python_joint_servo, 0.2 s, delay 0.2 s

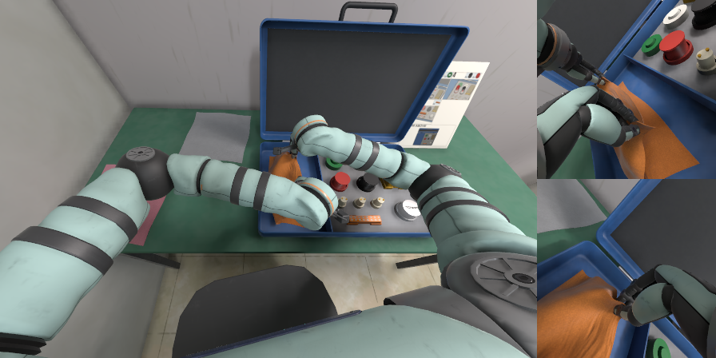R joints 50 50 -44 117 66 -112 109, 512 -189 863, -1 0 -100, 98 -21 0, 0, tips 13 33 103, 17 44 105, 4 43 104. L joints 87 4 -82 102 75 -114 137, 353 -164 859, 0 0 -100, -96 27 0, 0, tips 14 -34 103, 19 -45 105, 4 -43 103. Torso joints 216. Base. Head -12 49. Camera 150 -18 1324, 52 -13 -85, -20 -98 3
right.servo_j([0.867, 0.872, -0.770, 2.042, 1.155, -1.961, 1.905])
right.gripper.move(0.000)
right.move_thumb(0.013, 0.033, 0.103)
right.move_index(0.017, 0.044, 0.105)
right.move_middle(0.004, 0.043, 0.104)
left.servo_j([1.521, 0.070, -1.436, 1.776, 1.304, -1.994, 2.398])
left.gripper.move(0.000)
left.move_thumb(0.014, -0.034, 0.103)
left.move_index(0.019, -0.045, 0.105)
left.move_middle(0.004, -0.043, 0.103)
torso.move(0.216)
base.move(0.000, 0.000, 0.000)
head.move(-0.202, 0.851)

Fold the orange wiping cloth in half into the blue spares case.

right.servo_j([0.913, 0.832, -0.780, 2.033, 1.198, -2.029, 1.952])
right.move_thumb(0.014, 0.046, 0.098)
right.move_index(0.017, 0.035, 0.101)
right.move_middle(0.004, 0.041, 0.103)
left.servo_j([1.534, 0.137, -1.420, 1.859, 1.355, -2.037, 2.438])
left.move_thumb(0.015, -0.045, 0.099)
left.move_index(0.017, -0.036, 0.101)
left.move_middle(0.004, -0.042, 0.102)
